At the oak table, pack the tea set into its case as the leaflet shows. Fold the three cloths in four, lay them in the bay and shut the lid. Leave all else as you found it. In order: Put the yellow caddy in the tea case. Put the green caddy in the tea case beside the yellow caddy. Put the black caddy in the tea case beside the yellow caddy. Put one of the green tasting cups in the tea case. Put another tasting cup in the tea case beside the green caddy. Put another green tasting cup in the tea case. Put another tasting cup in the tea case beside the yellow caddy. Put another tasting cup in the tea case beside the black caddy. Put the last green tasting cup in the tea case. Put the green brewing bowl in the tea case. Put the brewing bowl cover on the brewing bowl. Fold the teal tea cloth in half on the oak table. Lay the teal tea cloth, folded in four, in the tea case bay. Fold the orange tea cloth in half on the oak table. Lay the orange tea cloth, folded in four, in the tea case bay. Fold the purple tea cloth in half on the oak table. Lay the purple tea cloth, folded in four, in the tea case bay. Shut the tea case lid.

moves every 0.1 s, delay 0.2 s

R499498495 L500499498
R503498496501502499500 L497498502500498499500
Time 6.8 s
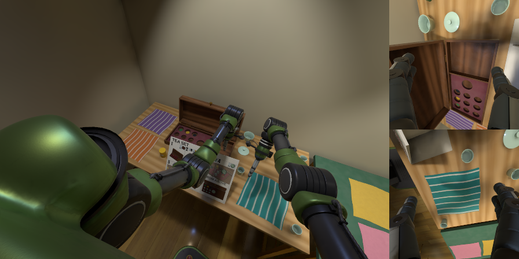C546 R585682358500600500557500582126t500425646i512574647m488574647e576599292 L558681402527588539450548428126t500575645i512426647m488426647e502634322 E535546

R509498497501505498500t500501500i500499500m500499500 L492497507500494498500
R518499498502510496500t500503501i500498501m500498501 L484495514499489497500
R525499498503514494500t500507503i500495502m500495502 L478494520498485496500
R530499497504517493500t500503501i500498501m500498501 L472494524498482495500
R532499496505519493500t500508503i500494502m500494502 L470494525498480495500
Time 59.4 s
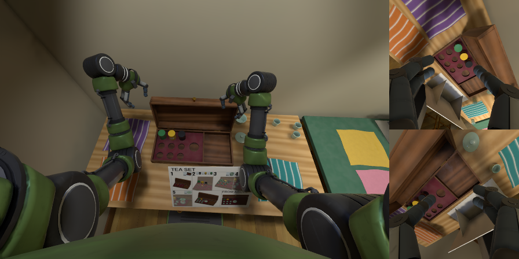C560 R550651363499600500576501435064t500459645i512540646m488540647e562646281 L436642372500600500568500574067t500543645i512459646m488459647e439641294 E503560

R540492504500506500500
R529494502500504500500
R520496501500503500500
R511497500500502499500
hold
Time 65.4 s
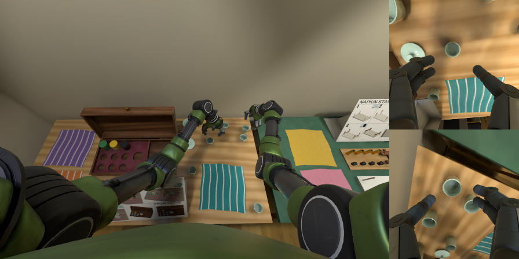C560 R594715384500600500549500413065t500459645i512540646m488540647e575641289 L530705359500600500597500476065t500541645i512459646m488460647e472643287 E503560

R499523499 L498541499
R499516499 L499529499
R499511498 L499520499
L499510499
R499501498
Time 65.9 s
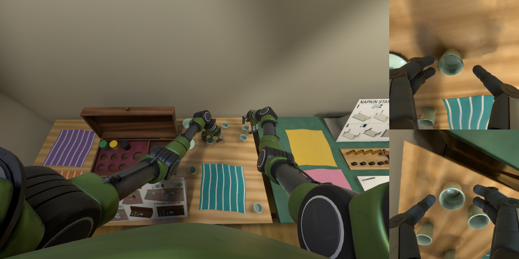C560 R594728384500600500549500413065t500459645i512540646m488540647e577637293 L530727359499600499597500475065t500541645i512459646m488460647e475638293 E503560

hold
hold
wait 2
R498498499 L497499499
R497498499
L497499499
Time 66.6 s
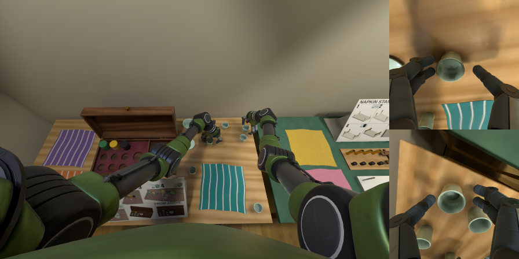C560 R594730384500600500549500413065t500459645i512540646m488540647e577637294 L530730359500600500597500476065t500541645i512459646m488460647e476637294 E503560

hold
hold
R497498499t500502500i500498500m500498500 L498498499t500498500i500502500m500502500
R495498499t500503500 L497498499
Rt500506500i500495500m500495500 Lt500494500i500504500m500504500
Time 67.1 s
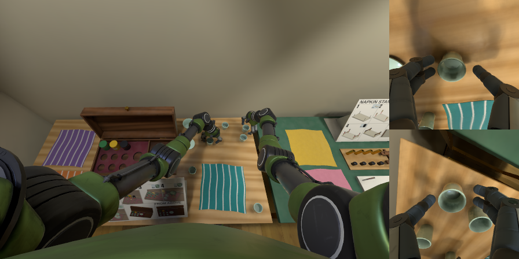C560 R593730384500600500549500413064t500459645i512540646m488540647e577637294 L530730359500600500597500475065t500541645i512459646m488460647e475637294 E503560

Rt500507500i500493500m500493500 L497499499t500493500i500507500m500507500
Rt500512500i500488500m500488500 Lt500488500i500512500m500512500
Rt500512500i500488500m500488500 Lt500488500i500512500m500512500
Rt500507500i500492500m500492500 Lt500489500i500512500m500512500
Rt500503499i500498499m500497499 Lt500498500i500501500m500502500
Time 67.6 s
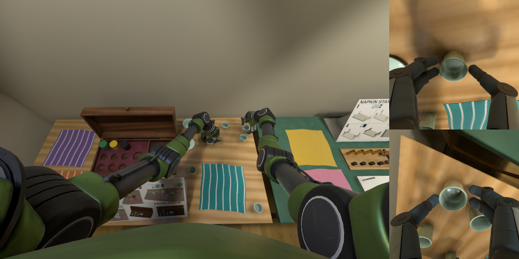C560 R592730384500600500549500413045t500469646i512531647m488531647e577637294 L529729359500600500597500476046t500532645i512468646m488469647e475638294 E503560

Rt500506498i500497499m500496499 Lt500496498i500502499m500503498
Rt500509497i500495498m500494498 Lt500492497i500504499m500506498
Rt500508498
Rt500508498i500493499m500492498 Lt500491498i500506499m500508499
Lt500492498
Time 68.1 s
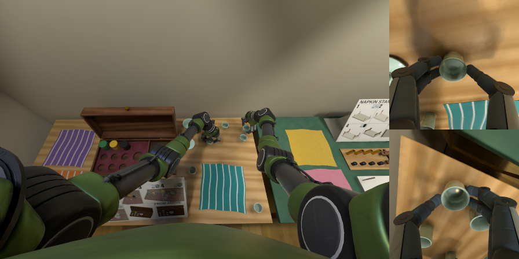C560 R592730384500600500549500413039t500473645i512528646m488528647e577637294 L529730359500600500597500476039t500528645i512472646m488471646e475638294 E503560

Lm500508498
hold
hold
R499491498 L499489499
R499482499 L499477499
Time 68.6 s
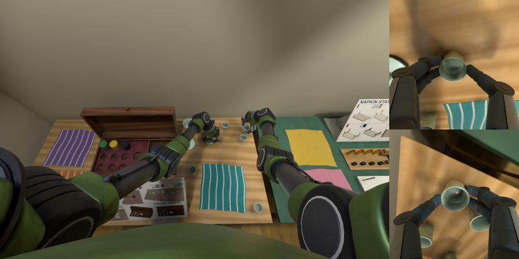C560 R592730384500600500549500413039t500473645i512528646m488528646e577637294 L529730359500600500597500476039t500527645i512472647m488472647e475638294 E503560

R499470499 L499460499
R498461498 L498449498500499500500
R498455497 L496442498500496500500
R497454496500499500500 L493440498500492500500
R496455494500498500500 L490440499500489500500
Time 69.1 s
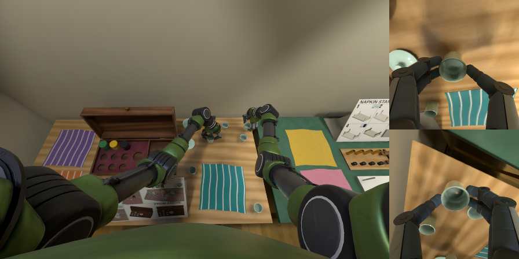C560 R592719384500600500549500413038t500473645i512528646m488528646e575640289 L529716359500600500597500476039t500527645i512472647m488472647e472641289 E503560

R494457491500496500500 L487441499500486500500
R492457488499495500500 L486442499500485500500
R490457486499495500500 L485442498500484500500
R490457486500495500500 L485441498500484500500
R490458485500494500500 L484442499500484500500
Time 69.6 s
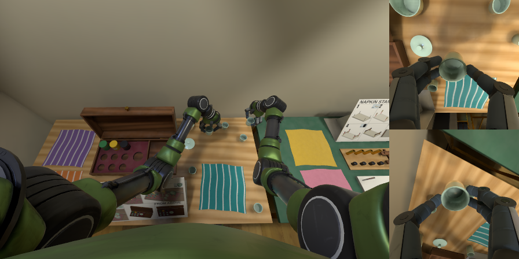C560 R590700381500600500553500415038t500473645i512528646m488528646e573644283 L525690359500600500600500495039t500527645i512472647m488472646e468645283 E503560

R490458485500494500500 L480444500500484500500
R490458486499494500500 L475448502500484500500
R490458486499494500500 L465455504499485500500
R490458486499494500500 L456463506499487500500
R490457485500494500500 L449469508499488501500
